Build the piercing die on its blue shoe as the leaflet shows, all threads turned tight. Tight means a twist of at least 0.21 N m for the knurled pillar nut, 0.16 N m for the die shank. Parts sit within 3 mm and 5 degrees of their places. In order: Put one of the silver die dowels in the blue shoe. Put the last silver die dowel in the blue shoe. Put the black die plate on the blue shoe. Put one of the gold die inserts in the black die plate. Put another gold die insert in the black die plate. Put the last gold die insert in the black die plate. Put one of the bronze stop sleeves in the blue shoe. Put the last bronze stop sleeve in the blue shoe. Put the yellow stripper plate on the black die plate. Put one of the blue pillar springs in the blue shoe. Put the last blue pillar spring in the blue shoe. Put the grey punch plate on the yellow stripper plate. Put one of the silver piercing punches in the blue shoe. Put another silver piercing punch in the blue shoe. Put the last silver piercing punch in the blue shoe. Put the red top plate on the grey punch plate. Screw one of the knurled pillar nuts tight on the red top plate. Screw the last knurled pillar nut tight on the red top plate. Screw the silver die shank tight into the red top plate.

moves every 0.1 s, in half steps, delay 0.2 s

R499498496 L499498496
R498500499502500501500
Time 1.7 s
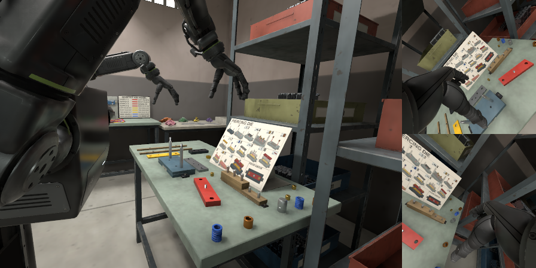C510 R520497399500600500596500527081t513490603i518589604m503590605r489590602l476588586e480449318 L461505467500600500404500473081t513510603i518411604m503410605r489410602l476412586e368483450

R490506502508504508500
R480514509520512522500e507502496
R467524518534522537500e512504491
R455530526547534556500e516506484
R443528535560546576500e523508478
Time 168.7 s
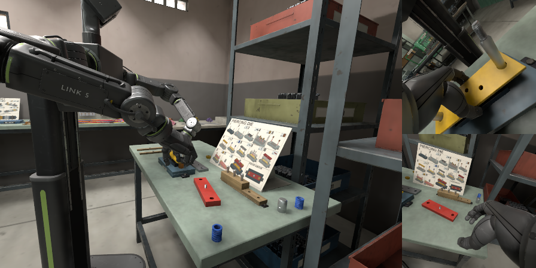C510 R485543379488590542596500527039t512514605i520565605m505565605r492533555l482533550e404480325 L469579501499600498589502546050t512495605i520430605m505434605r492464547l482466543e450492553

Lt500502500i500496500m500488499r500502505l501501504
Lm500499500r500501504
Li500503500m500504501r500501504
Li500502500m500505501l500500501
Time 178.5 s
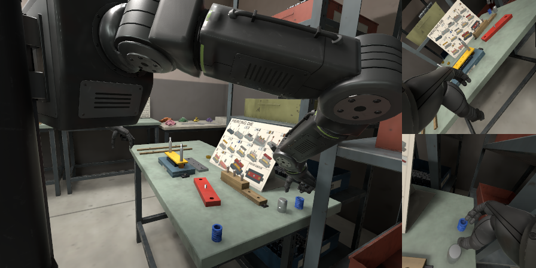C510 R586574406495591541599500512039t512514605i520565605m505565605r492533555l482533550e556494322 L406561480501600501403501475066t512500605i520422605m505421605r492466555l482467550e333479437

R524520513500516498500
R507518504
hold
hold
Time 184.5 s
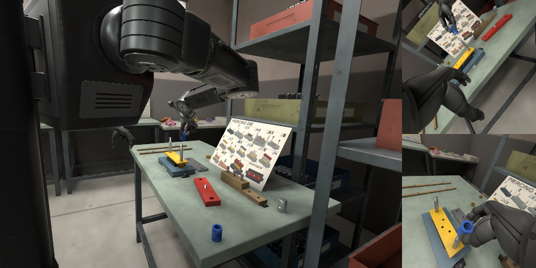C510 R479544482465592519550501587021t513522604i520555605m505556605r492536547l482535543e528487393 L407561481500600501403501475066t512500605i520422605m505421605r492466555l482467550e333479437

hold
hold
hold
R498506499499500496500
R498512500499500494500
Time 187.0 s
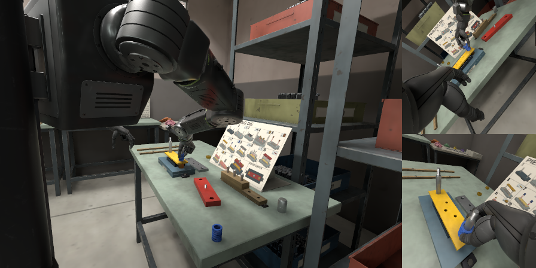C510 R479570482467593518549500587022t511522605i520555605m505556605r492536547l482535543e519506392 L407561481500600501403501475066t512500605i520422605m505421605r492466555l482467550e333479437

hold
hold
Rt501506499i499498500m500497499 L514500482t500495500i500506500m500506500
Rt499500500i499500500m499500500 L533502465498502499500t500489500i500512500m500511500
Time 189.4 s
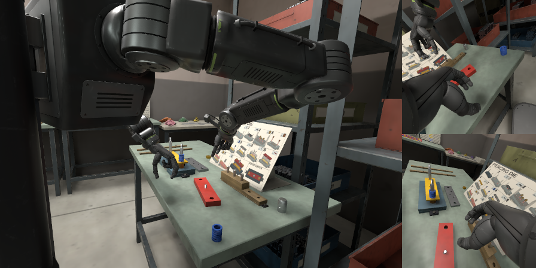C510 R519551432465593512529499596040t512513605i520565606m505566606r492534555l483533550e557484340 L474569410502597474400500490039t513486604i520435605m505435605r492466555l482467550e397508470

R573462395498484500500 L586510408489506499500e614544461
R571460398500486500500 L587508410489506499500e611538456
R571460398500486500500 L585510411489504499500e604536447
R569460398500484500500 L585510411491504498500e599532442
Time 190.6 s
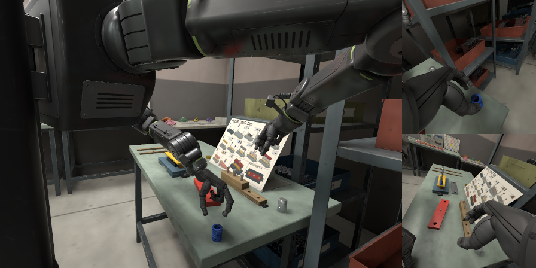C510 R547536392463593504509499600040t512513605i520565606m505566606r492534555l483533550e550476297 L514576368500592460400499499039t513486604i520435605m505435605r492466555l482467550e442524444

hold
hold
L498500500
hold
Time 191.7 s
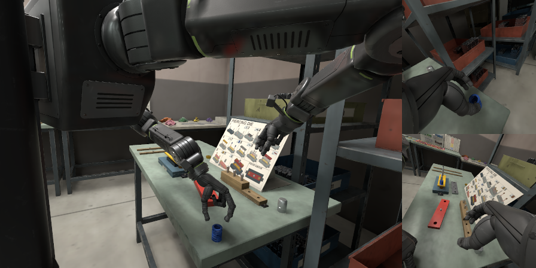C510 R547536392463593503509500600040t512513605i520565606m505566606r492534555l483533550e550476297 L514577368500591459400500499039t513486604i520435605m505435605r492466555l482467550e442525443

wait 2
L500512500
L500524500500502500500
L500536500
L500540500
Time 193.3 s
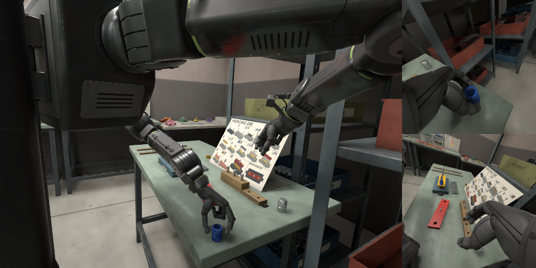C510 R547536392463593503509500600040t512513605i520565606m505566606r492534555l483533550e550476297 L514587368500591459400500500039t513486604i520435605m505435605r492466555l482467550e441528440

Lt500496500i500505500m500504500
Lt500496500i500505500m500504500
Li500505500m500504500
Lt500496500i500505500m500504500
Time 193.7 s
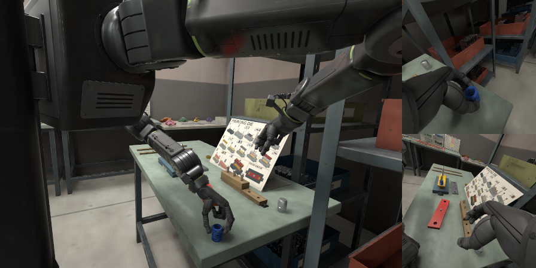C510 R547536392463593503509500600040t512513605i520565606m505566606r492534555l483533550e550476297 L514587368500591459400500500028t513481604i520441605m505440605r492466555l482467550e441528440

Lt500501500i499500500m500504500
Li500499500m500504500
Lt500496499i499503499m500501500
Lt500490498i500506499m500501499r500500499l500500499
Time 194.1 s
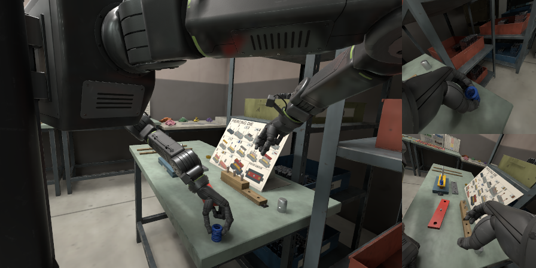C510 R547536392463593503509500600040t512513605i520565606m505566606r492534555l483533550e550476297 L514587368500591459400500500024t513481605i520443606m505444605r492466555l482467550e441528440

Lt500491498i500505499m500500499r500500497l500500498
L498490500t500493499
L498476500i499504499m500502499l501500498
L491458513500498500500t501493499i499505499m500503499r500500498l501499498e500478525
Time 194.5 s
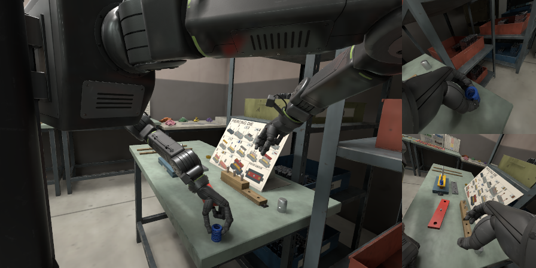C510 R547536392463593503509500600040t512513605i520565606m505566606r492534555l483533550e550476297 L514587368500591459400500500023t512479604i520444606m505444605r492466554l482467549e441528440

L477444531500496500500r500500498e486472545
L461442559500494498500t502491498i499506499m500504499r500500498l500500498e465468565
L445452584500492498500t502490498r500500498l500500498e439468577
L435460603500490500500t502489497i499506498m500504499r500500498
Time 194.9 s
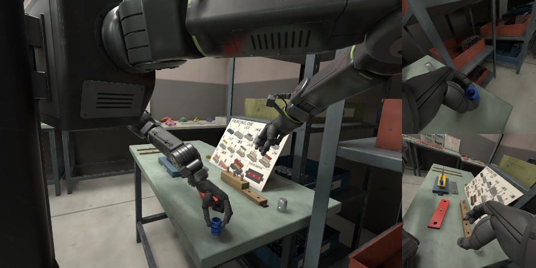C510 R547536392463593503509500600040t512513605i520565606m505566606r492534555l483533550e550476297 L513580371501591460400500498022t512479604i520444606m505444605r492466551l483467546e438525446

L429466611500488500500i499507498r500499498l500499498
L427468613500488500500
L427468613500488500500r500499499e397450567
L427468613500488500500e396440561
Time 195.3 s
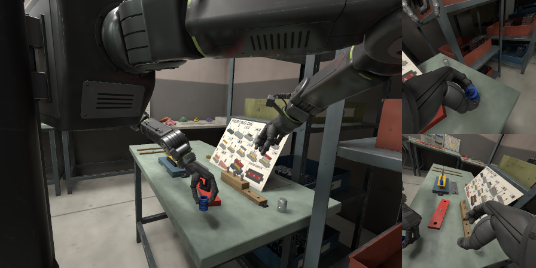C510 R547536392463593503509500600040t512513605i520565606m505566606r492534555l483533550e550476297 L502573388504591460400500492022t513479604i520445606m505444605r492466549l482466544e423519460

L428470615500488502500
L428470615499488502500r499499499l500499499
L428470615498488500500
L430468616500488500500
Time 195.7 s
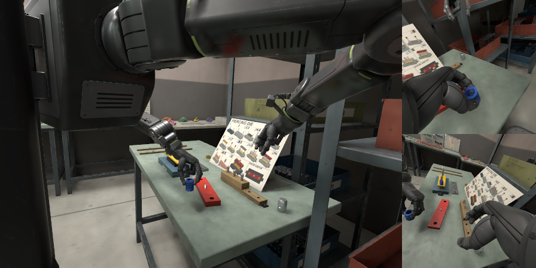C510 R547536392463593503509500600040t512513605i520565606m505566606r492534555l483533550e550476297 L491568408507592460401500485022t513479604i520445606m505444605r492465548l482466544e405509469

L433468618500488500500
L439468618500488500500e412416512
L444468621500488500500
L450468624500486500500
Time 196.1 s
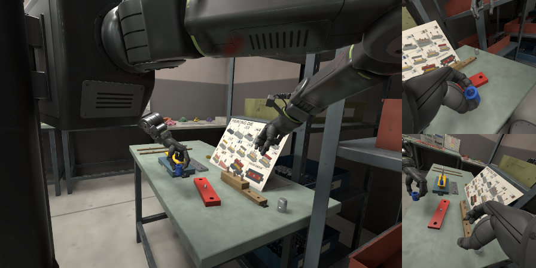C510 R547536392463593503509500600040t512513605i520565606m505566606r492534555l483533550e550476297 L479563428509591460403500478022t513479604i520445606m505444605r491464547l482465543e387496473

L457470626500486500500
L464470627500488500500
L468470628500488500500e468452494
L470468629500488500500e469470491
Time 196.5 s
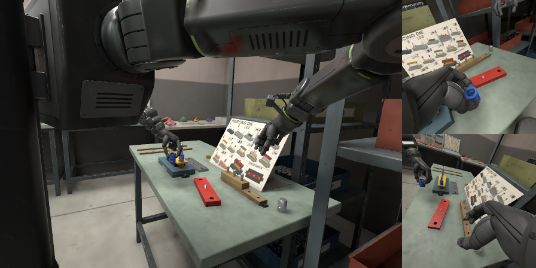C510 R547536392463593503509500600040t512513605i520565606m505566606r492534555l483533550e550476297 L471558449512591461405500470022t513479604i520445606m505444605r491464547l482465543e377483473

L473470630500486500500
L473468630502488500500
L472468629502488500500
L472470629500488500500
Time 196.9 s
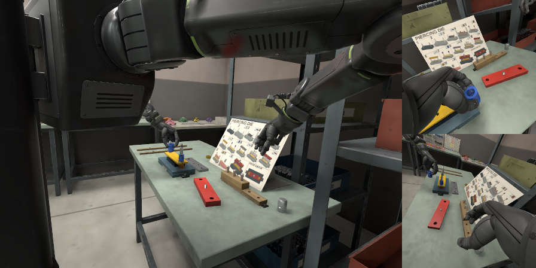C510 R547536392463593503509500600040t512513605i520565606m505566606r492534555l483533550e550476297 L467553472515591462407500463022t513479604i520445606m505444605r491464547l482465543e372480471

L472470629500488500500
L475470630500488500500
L474470628502488500500
L477472621502488500500
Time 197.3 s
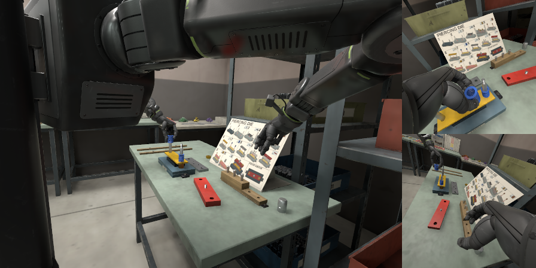C510 R547536392463593503509500600040t512513605i520565606m505566606r492534555l483533550e550476297 L463548495518591463410500457022t513479604i520445606m505444605r491464547l482465543e372481471

L478476609502488500500e538502513
L482488583
L489508554502494501500
L494520526
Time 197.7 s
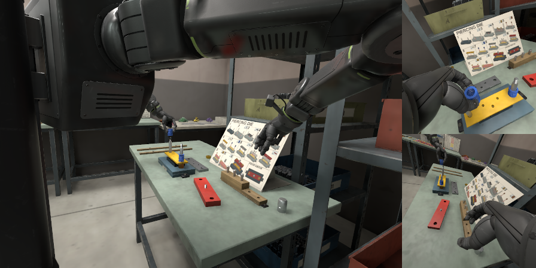C510 R547536392463593503509500600040t512513605i520565606m505566606r492534555l483533550e550476297 L459543515521591464413500451022t513479604i520445606m505444605r491464547l482465543e377482473

hold
hold
L498500499
hold
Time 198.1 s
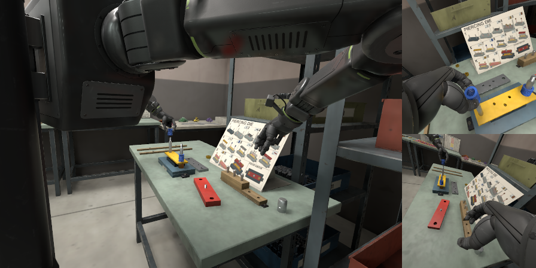C510 R547536392463593503509500600040t512513605i520565606m505566606r492534555l483533550e550476297 L458546521521591465414500449022t513479604i520445606m505444605r491464547l482465543e380484473

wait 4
L501498496
hold
hold
hold
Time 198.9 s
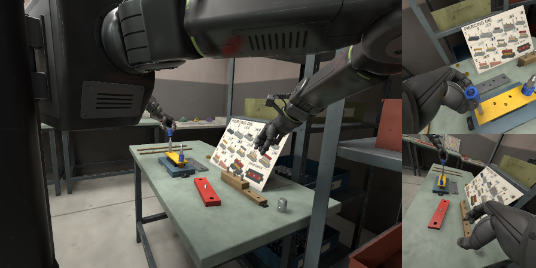C510 R547536392463593503509500600040t512513605i520565606m505566606r492534555l483533550e550476297 L458546521521591465414500449022t513479604i520445606m505444605r491464547l482465543e380484473

L500504498500500502500
L500512498501500504500
L500520498
L500522498
L499524496
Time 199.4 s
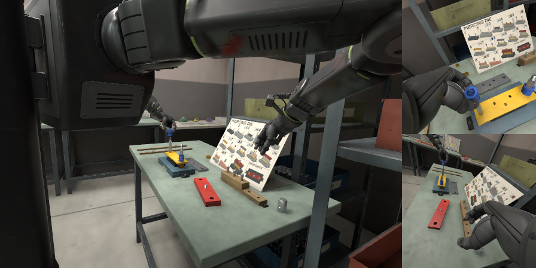C510 R547536392463593503509500600040t512513605i520565606m505566606r492534555l483533550e550476297 L459547520520592465414499449022t513479604i520445606m505444605r491464547l482465543e381485474

L499524496
L499524496
L498524499
L498524500
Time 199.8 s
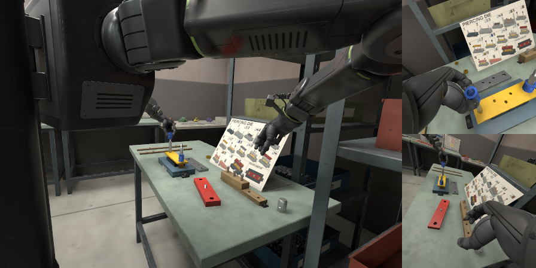C510 R547536392463593503509500600040t512513605i520565606m505566606r492534555l483533550e550476297 L459552520519592465414499449022t513479604i520445606m505444605r491464547l482465543e382487474

L498526499
L500526498
L497530497
L498534499
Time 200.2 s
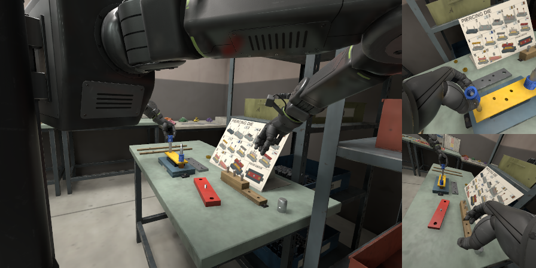C510 R547536392463593503509500600040t512513605i520565606m505566606r492534555l483533550e550476297 L459556520519592465414499449022t513478604i520445606m505444605r491464547l482465543e383489473

L498538499
L498540499
L497542497
L498538499t501490498i498508497r500499499e520518497
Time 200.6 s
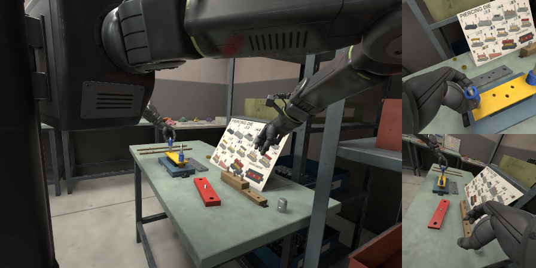C510 R547536392463593503509500600040t512513605i520565606m505566606r492534555l483533550e550476297 L459562520519592465414499449022t513478604i520444606m505444605r491464547l482465543e385493473

L498532499
L498524499
L498516499
L498508499
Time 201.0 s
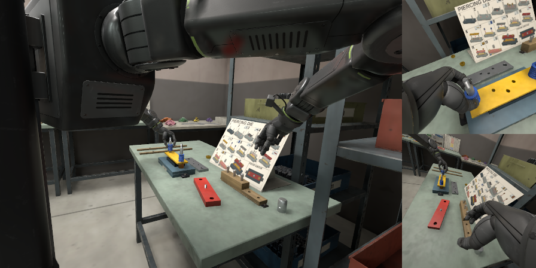C510 R547536392463593503509500600040t512513605i520565606m505566606r492534555l483533550e550476297 L459569520519592465414499449022t513479604i520444605m505444605r491464547l482465543e388496473

hold
L498500499
hold
hold
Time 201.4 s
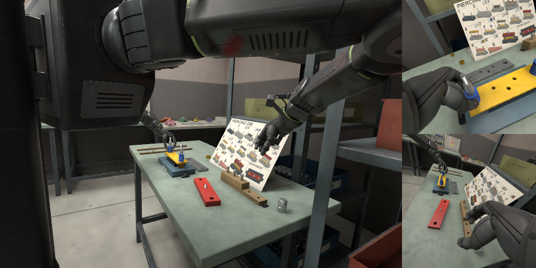C510 R547536392463593503509500600040t512513605i520565606m505566606r492534555l483533550e550476297 L459571520519592466414499449022t514478604i520444605m505444605r491464547l482465543e389497473

hold
Lt500495499i500504499m500502499
Lt500499500i500500501m500501500
Lt500501500i500499500m500499500
Lt500502500i500498500m500498500
Lt500502500i500498499m500498500
Lt500503500i500498500m500497500
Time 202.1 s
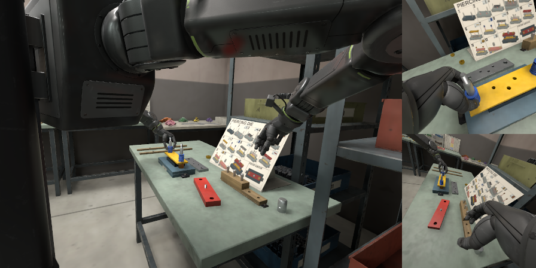C510 R547536392463593503509500600040t512513605i520565606m505566606r492534555l483533550e550476297 L459571521519592466414499449024t514480605i520442606m505443605r491464547l482465543e389497473

Lt500508500i500492500m500491500r500501503l500501503
Lt499513500i500487500m500486500
Lt499517500i500483500m500483500r500502506l500502505
Lt499514500i500486500m500486500r500500503l500500503
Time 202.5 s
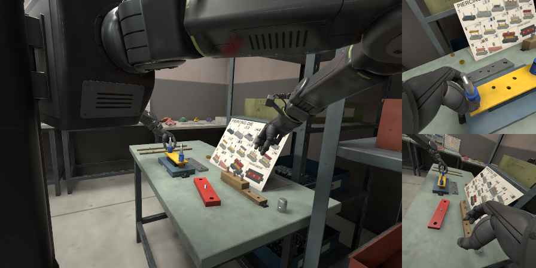C510 R547536392463593503509500600040t512513605i520565606m505566606r492534555l483533550e550476297 L459571521519592466414499449035t513485605i520437606m505437605r491464548l482466544e389497473

Lr500500503l500500503
Lr500500502
hold
Lr500500502l501500501
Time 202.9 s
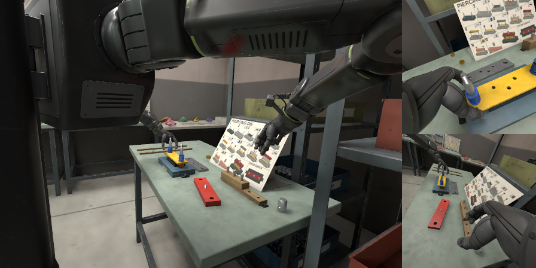C510 R547536392463593503509500600040t512513605i520565606m505566606r492534555l483533550e550476297 L459571521519592466414499449067t512500605i520421606m505421605r491465553l481466548e389497473

Lr500500501
Lr500500501
Lr500501501l500501501
hold
L496488501
L492468508
L489440515502500501500
L488410517507500502500
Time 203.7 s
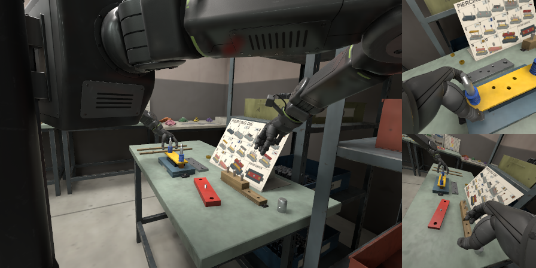C510 R547536392463593503509500600040t512513605i520565606m505566606r492534555l483533550e550476297 L458570521519592466414499449067t512501605i520421606m505421605r491466555l482467550e388496473

L507398511512502507500
L542402494519502510500e494430510
L579422478524504513500e526430514
L605448468526504514500i500499500
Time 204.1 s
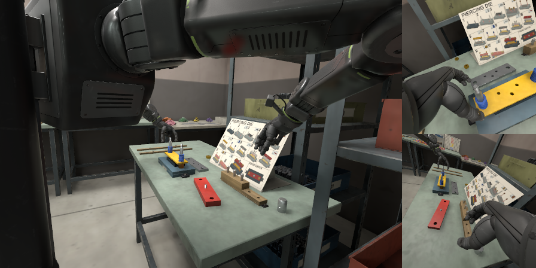C510 R547536392463593503509500600040t512513605i520565606m505566606r492534555l483533550e550476297 L458556524517594470414499450067t512501605i520421606m505421605r491466555l482467550e384487474

L619480464526504514500
L621514464526504514500
L611546466524504513500
L596572470523504511500
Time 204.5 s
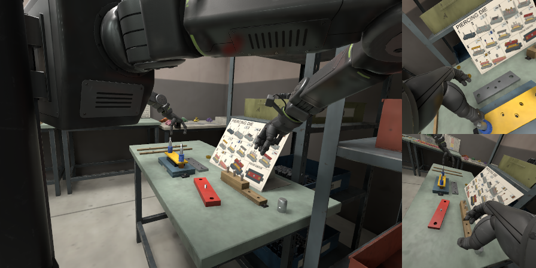C510 R547536392463593503509500600040t512513605i520565606m505566606r492534555l483533550e550476297 L476548519508598484413499451068t512501605i520420606m505421605r491466555l482467550e396478476

L574594475518502508500e605532490
L555610480514502507500e595550483
L534614487509500504500
L518608491507500502500
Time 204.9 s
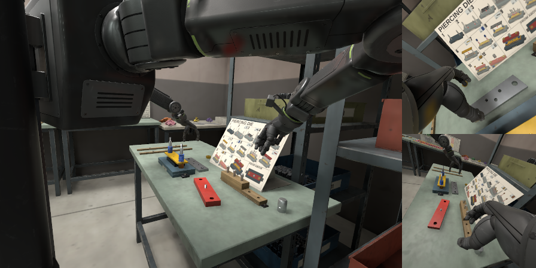C510 R547536392463593503509500600040t512513605i520565606m505566606r492534555l483533550e550476297 L491561515501600496412500453068t512501605i520420606m505421605r491466555l482467550e413482475

L507592494
L501572496
L496550499
L496526499
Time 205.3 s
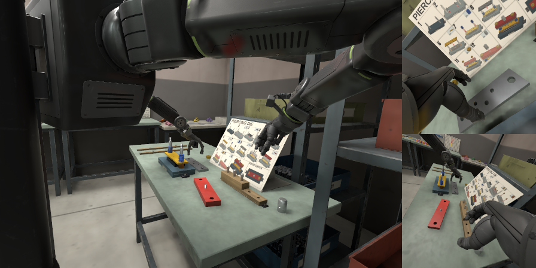C510 R547536392463593503509500600040t512513605i520565606m505566606r492534555l483533550e550476297 L496578514500600500411500453068t512501605i520420606m505421605r491466555l482467550e421495472

hold
hold
hold
hold
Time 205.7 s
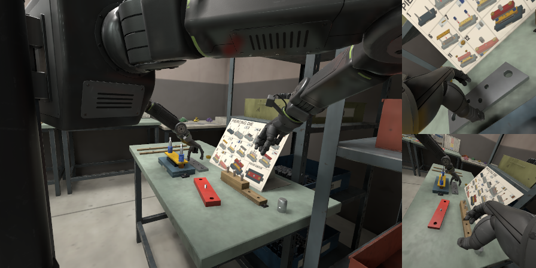C510 R547536392463593503509500600040t512513605i520565606m505566606r492534555l483533550e550476297 L496583514500600500412500453068t512501605i520420606m505421605r491466555l482467550e422498470

hold
hold
L496496499
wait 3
L499508494
L499520494
L498530492
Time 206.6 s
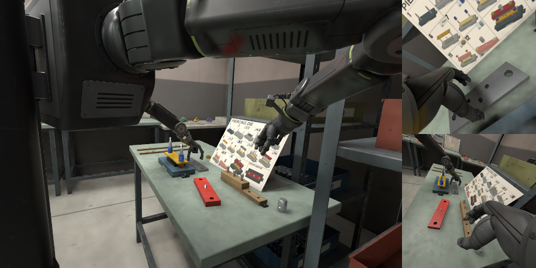C510 R547536392463593503509500600040t512513605i520565606m505566606r492534555l483533550e550476297 L495583514500600500412500453068t512501605i520420606m505421605r491466555l482467550e422498470

L499532494
L497528497
L497522497
L497514497
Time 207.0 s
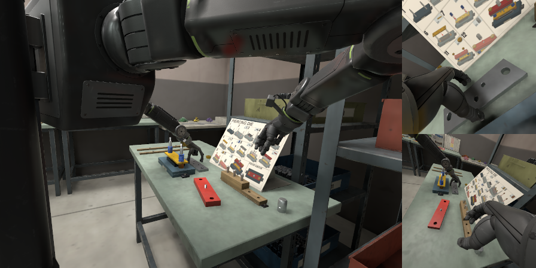C510 R547536392463593503509500600040t512513605i520565606m505566606r492534555l483533550e550476297 L496588513500600500412500453068t512501605i520420606m505421605r491466555l482467550e423503468

hold
hold
hold
Lt500498500i500502500m500503500
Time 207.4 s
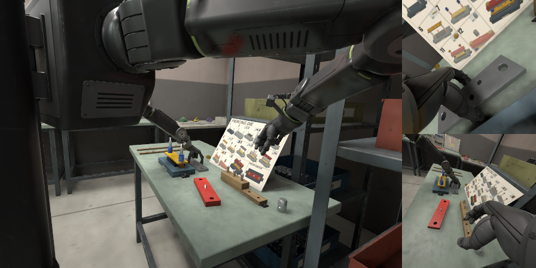C510 R547536392463593503509500600040t512513605i520565606m505566606r492534555l483533550e550476297 L496591513500600500412500453068t512501605i520420606m505421605r491466555l482467550e424505467

Lt500496500i500504500m500505500
Lt500496500
Lt500496500i500504500m500505500
Lt500496500i500504500m500505500
Lt500496500i500504500m500505500
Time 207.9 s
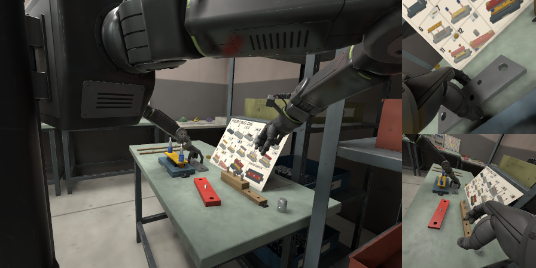C510 R547536392463593503509500600040t512513605i520565606m505566606r492534555l483533550e550476297 L496591513500600500412500453060t512497605i520424606m505425605r491466555l482467550e424505467

Lt500496500i500504500m500505500
Lt500496500i500504500m500500501
Lt500495500i499502500m500503500
Lt501481498i499508500m500509499r500500498l501500498
Lt502468494i499515499m500516497
Lt503464491i499518498m500518496r500500497
L498498499t503464490i499520497m500520495l501500498
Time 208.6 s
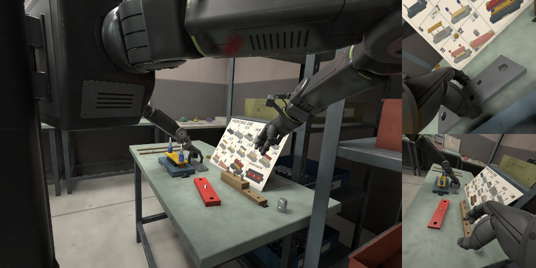C510 R547536392463593503509500600040t512513605i520565606m505566606r492534555l483533550e550476297 L496591513500600500412500453052t512492605i520428606m505428605r491466554l482467549e424505467

L498490499t503464490r500500498
L498480499m499520495r500500498l501500498
L498462499r500500498l500500498
L497440497e485442524
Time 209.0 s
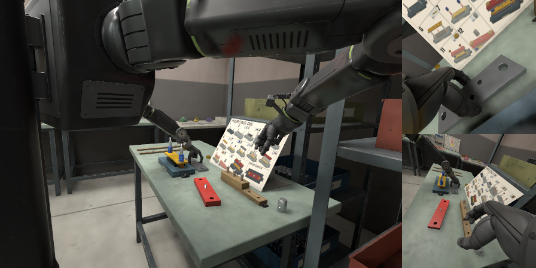C510 R547536392463593503509500600040t512513605i520565606m505566606r492534555l483533550e550476297 L495590513500600500412500453050t513491605i521429606m506429605r492466552l483467547e424505467

L494414493r500500498l500500498
L485392489e461410534
L476380485e438416532
L467376482r500499498l500499499e422418526
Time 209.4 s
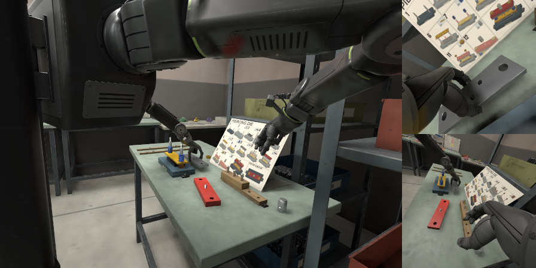C510 R547536392463593503509500600040t512513605i520565606m505566606r492534555l483533550e549476296 L495580513500600500412500453050t513491605i521429606m505429605r492467550l482467545e420493472

L457376478e416420519
Re504498507 L448378474500502498500e419426512
L438386468e408428504
L431396464
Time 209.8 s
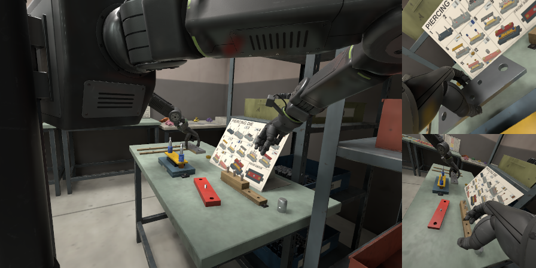C510 R547536392463593503509500600040t512513605i520565606m505566606r492534555l483533550e550476297 L488561510500600501412500453050t513491605i521429606m505429605r492466548l482466544e406479476

L426418461
L426438461e406490488
L432464466e420506487
L442482473e437510487
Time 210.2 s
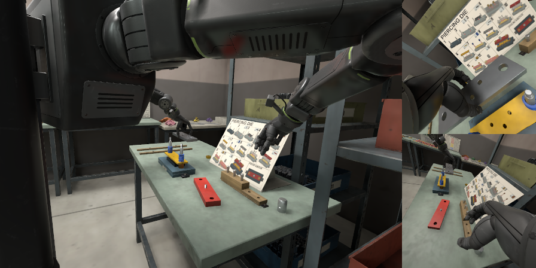C510 R547536392463593503509500600040t512513605i520565606m505566606r492534555l483533550e549476296 L476547505500600501411501454050t513491605i521429606m505429605r492466548l482466544e389472476

L462500481e469508493
L481510488e491506498
L492508492
L497502495
